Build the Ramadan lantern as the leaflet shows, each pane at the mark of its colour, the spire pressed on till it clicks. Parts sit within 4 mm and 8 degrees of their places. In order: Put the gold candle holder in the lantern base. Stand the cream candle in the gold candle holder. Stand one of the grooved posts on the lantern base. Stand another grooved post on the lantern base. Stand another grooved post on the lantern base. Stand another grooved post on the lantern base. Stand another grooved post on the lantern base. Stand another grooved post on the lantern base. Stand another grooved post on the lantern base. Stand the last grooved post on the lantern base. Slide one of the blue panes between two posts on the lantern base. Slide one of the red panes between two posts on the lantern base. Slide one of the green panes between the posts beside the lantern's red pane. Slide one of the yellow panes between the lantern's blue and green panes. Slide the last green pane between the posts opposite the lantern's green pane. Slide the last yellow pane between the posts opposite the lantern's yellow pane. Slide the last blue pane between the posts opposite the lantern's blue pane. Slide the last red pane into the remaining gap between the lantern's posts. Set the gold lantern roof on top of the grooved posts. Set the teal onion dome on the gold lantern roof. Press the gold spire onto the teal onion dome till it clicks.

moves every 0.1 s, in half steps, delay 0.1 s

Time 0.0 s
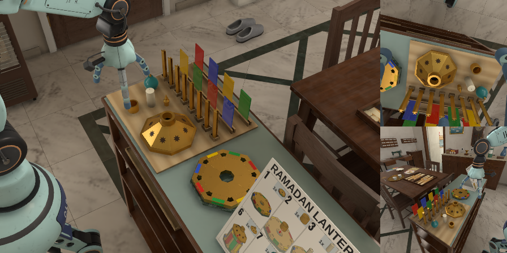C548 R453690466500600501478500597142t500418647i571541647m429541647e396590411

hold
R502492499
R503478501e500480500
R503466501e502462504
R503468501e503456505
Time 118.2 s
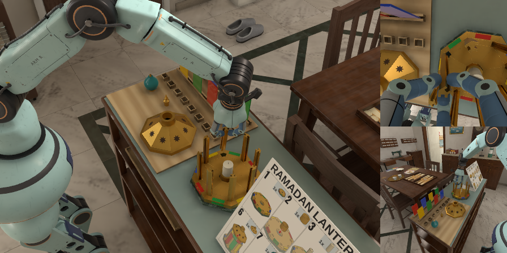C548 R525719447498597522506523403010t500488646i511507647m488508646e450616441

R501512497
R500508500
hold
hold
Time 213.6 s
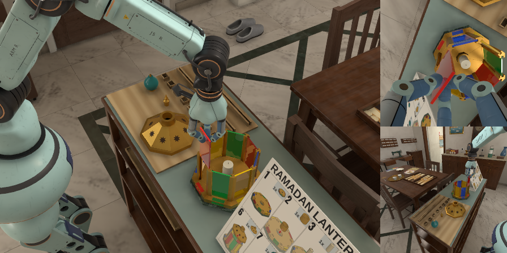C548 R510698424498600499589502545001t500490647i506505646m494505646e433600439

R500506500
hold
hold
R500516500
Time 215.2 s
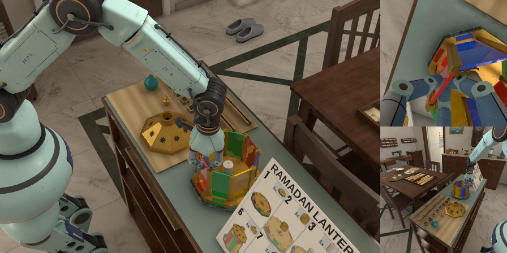C548 R510727424498600499589502545001t500490646i506505646m494505646e444610437

R500500500
Rt500513493i492493495m509491494
Rt500504498i497497498m503497498
Rt500499500i501500500m499500500
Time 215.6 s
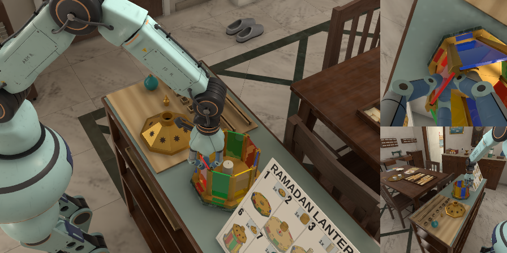C548 R510727424498600499589502545001t500490646i506505646m494505646e444610437

Rt500497500i503502500m497502500
Rt500496500i504502500m496502500
Rt500494499i507503500m492504499
Rm493503500
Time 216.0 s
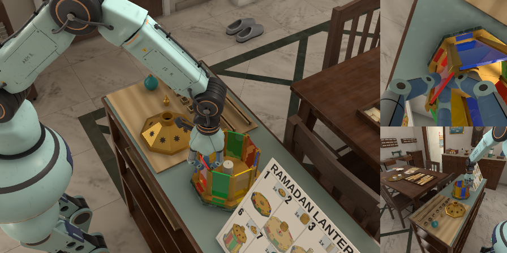C548 R510727424498600499589502545009t500486647i509507646m491507647e444610437

Rt500498500m496501500
Ri502500501
hold
hold
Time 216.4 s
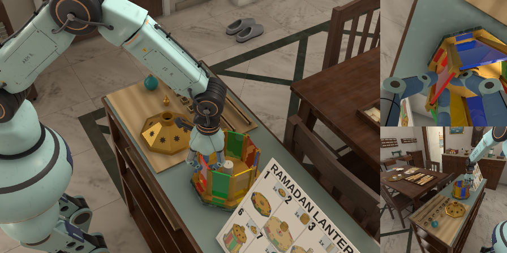C548 R510727424498600499589502545018t500483647i514509646m486508646e444610437

hold
R500484500
R499466503t500494500i505503500m495503500
R496454509t500483500i515509500m484509500
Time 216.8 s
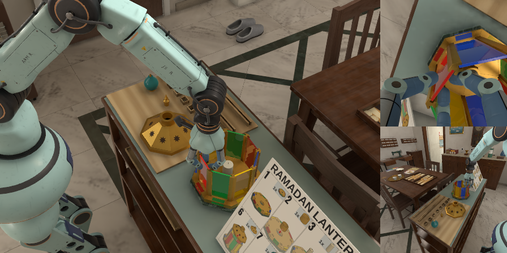C548 R510724424498600499589502545017t500483647i514508647m486508646e444609437

R488452521500498500500t500480500i518510500m482510500
R473466549500490500500
R460484576500484500500
R450496597501478502500
